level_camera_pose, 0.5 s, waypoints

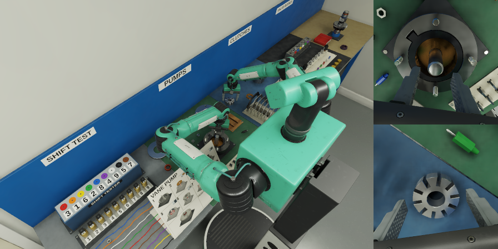R 284 1239 1258, 0 100 0, -100 0 2, 86. L 158 1151 874, 0 100 0, 99 0 -17, 45. Base. Camera 1273, -2 77 64, 100 2 0
R571810565500600500400500502086 L539788468500600500599500483045 B500500500

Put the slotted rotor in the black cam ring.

R571812565500600500400500502086 L539788468501600500599499484045
